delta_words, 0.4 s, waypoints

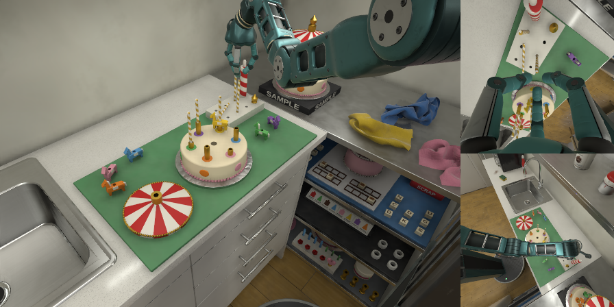R 41 449 920, 0 100 0, 72 0 -69, 22, tips 0 -19 152, 16 9 152, -16 10 152. Base. Camera 654, 2 66 75, 100 -2 0

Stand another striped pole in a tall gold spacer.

R down 34 away 3 tipaway 0 open 1t500500500i499499500m501499500 B500500500
